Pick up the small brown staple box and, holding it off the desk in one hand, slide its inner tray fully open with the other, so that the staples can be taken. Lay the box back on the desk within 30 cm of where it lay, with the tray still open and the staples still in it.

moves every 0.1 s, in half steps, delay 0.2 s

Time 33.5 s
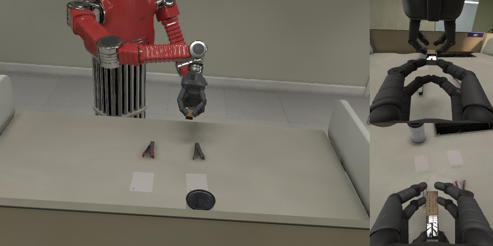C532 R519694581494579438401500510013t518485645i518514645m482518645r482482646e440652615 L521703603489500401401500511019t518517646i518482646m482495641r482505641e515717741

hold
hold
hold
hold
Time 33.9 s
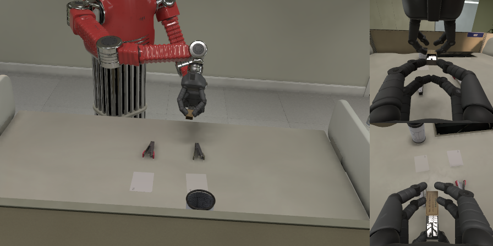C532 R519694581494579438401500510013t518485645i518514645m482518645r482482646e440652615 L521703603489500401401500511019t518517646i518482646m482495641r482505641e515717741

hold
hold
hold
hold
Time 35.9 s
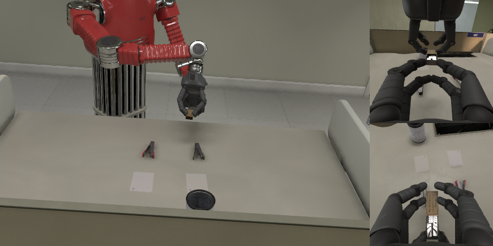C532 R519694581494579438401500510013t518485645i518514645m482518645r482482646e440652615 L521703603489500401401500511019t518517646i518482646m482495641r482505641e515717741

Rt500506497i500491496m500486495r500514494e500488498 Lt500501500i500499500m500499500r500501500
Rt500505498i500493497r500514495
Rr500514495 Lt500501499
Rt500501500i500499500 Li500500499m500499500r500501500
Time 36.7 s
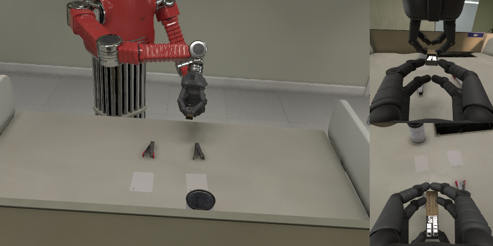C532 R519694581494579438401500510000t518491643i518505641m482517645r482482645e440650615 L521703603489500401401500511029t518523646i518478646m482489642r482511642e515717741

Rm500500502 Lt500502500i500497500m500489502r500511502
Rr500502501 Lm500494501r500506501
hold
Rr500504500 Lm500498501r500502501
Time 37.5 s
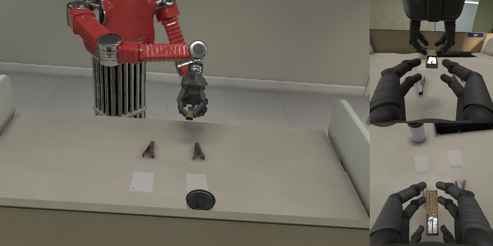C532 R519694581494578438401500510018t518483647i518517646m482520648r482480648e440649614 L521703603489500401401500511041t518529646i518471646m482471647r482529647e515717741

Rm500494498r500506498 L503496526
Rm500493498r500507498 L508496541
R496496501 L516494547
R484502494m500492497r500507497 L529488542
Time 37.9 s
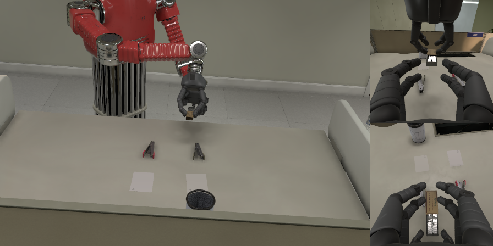C532 R519694581494579438401500510018t518483647i518517646m482520648r482481648e440649614 L522703608489500401401500511041t518529646i518471646m482471647r482529647e515719746

R467508486500498500500r500508497 L536484530
R444516475m500491497 L531486517
R425524465500498500500r500509497 L521488509
R409530459500498500500m500491497 L509492504
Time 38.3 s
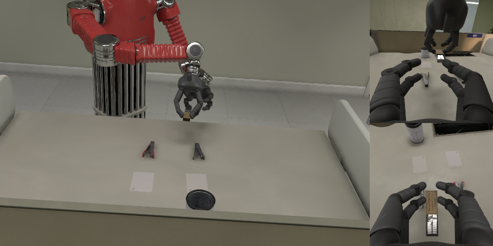C532 R513696578494579438400500509018t518483647i518517646m482519647r482481647e434650611 L529701614489500401401500511041t518529646i518471646m482471647r482529647e521718752

R402532455500496500500m500490497
R399532451500496500500r500510497
R397532452500496500500r500510496
R402532455m500489497
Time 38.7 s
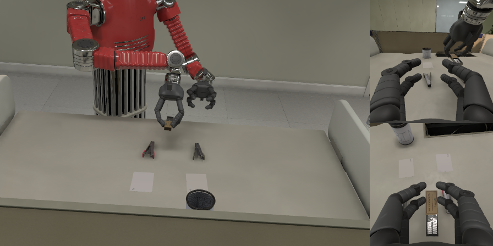C532 R493703569496578438400500507018t518483647i518517646m482519647r482481647e414653604 L530700614489500401401500511041t518529646i518471646m482471647r482529647e522717752

R400532455500496500500r500511496
R399532453m500488496
R397534454500496500500
R402534455500496500500m500487496r500512496
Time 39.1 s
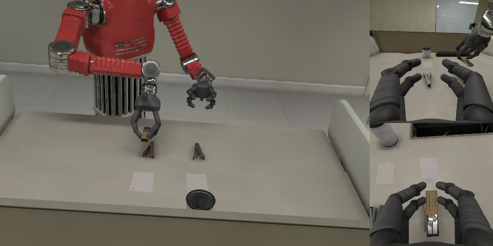C532 R473710559498578438400501504018t518483647i518517646m482519647r482481647e393655602 L530700614489500401401500511041t518529646i518471646m482471647r482529647e522717752

R409536457
R425544465500498500500
R447554476m500487495r500513496
R470556489500498502500m500486495
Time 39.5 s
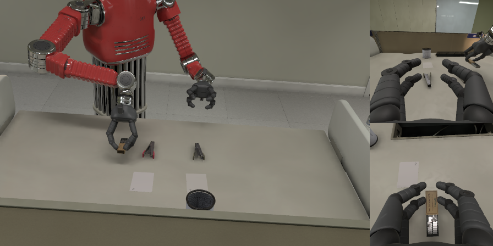C532 R455719550499578438400501502018t518483647i518517646m482519647r482481647e377656604 L530700614489500401401500511041t518529646i518471646m482471647r482529647e522717752

R491548496
R500536502m500486495r500514496
R500520502
Rm500485495r500515496 L499496502
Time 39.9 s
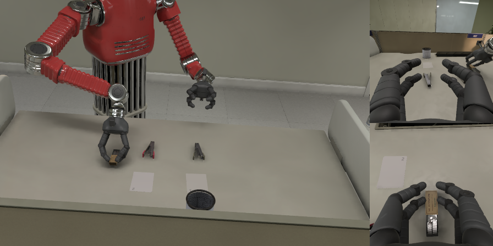C532 R451729549499579438400500501018t518483647i518517646m482519647r482481647e376660605 L530700614489500401401500511041t518529646i518471646m482471647r482529647e522718752

Rr500515495
hold
Rm500484495r500516495
Rm500484494
hold
Rt500496500i500504501m500488495r500512495
Rt500493500i500507500m500492495r500508495
Rt500490500i500510500m500497496r500503496
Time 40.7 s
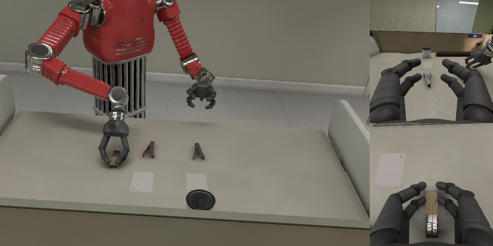C532 R451731549499579438400500501019t518483647i518517646m482519647r482481647e376660605 L530700615489500401401500511041t518529646i518471646m482471647r482529647e522718752

Rt500489500i500512500m500502497r500497497
Rt500491500i500510500m500506498r500493498
Rm500508499r500492499
Rm500509501r500491501
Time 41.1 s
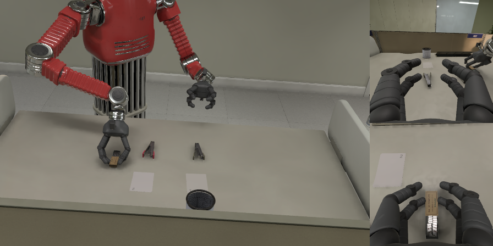C532 R451731549499579438400500501042t518471647i518528647m482521644r482479644e376660605 L530700614489500401401500511041t518529646i518471646m482471647r482529647e522718752

Rm500508503r500492503
Rm500506503
hold
Rr500499500
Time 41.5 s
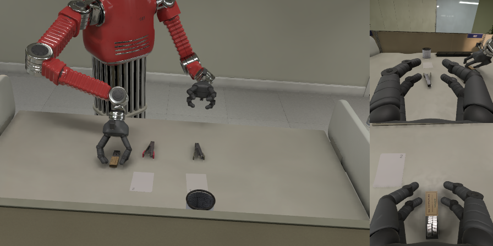C532 R451731549499579438400500501050t518467647i518533647m482531646r482469646e376660605 L530700614489500401401500511041t518529646i518471646m482471647r482529647e522718752

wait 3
R499490502
R499478504
R498458509
R499442513e489472497
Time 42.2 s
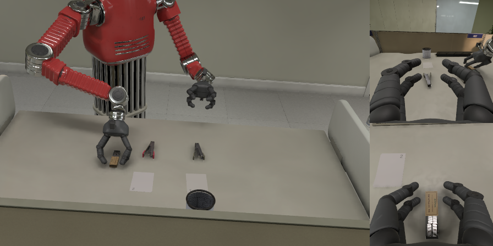C532 R451730549499579438400500501050t518467647i518533647m482533647r482467646e375660605 L530700614489500401401500511041t518529646i518471646m482471647r482529647e522718752

R499428519
R501418527
R499416529
R499428527
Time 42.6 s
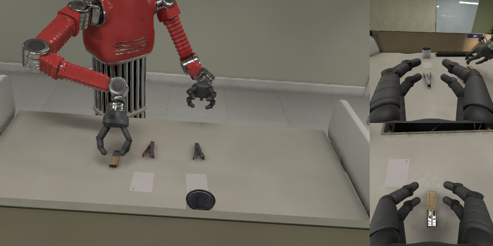C532 R451718552499578438400500501050t518467647i518533647m482533647r482467646e372654605 L530700614489500401401500511041t518529646i518471646m482471647r482529647e522718752

R499446521
R500464515
R500478506
R499488502
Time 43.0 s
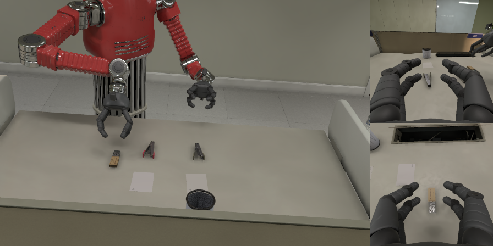C532 R451705557499578438400500501050t518467647i518533647m482533647r482467646e371651605 L530700615489500401401500511041t518529646i518471646m482471647r482529647e522718752

hold
hold
hold
hold
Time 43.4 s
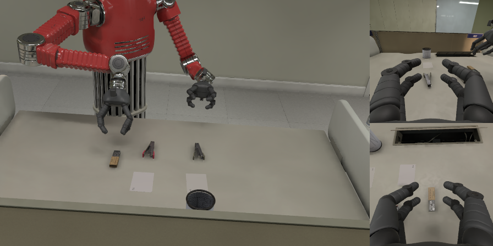C532 R451703557499579438400500501050t518467647i518533647m482533647r482467646e371650605 L530700614489500401401500511041t518529646i518471646m482471647r482529647e522718752

hold
hold
hold
hold
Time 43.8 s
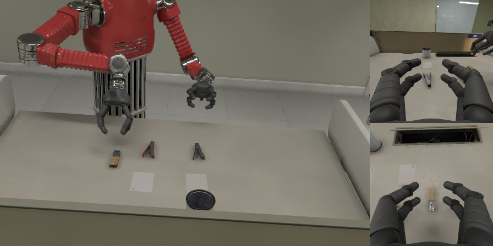C532 R451703557499579438400500501050t518467647i518533647m482533647r482467646e371650605 L530700614489500401401500511041t518529646i518471646m482471647r482529647e522718752

hold
hold
hold
hold
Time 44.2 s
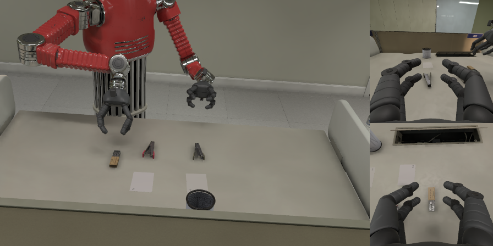C532 R451703557499579438400500501050t518467647i518533647m482533647r482467646e371650605 L530700614489500401401500511041t518529646i518471646m482471647r482529647e522718752

done
